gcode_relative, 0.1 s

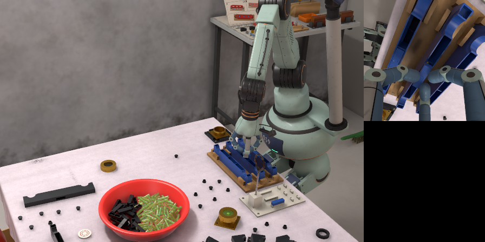R 360 251 63, 4 -2 -100, 100 -4 4, 15, tips 0 -17 132, 12 8 132, -13 8 131. Base. Camera 1342 1534 1068, -43 -76 -48, -87 48 1

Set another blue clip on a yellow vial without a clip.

G91 G1 X0.7 Y-0.6 Z0.1 A-0.1 B-0.1 C-0.3 S13.1
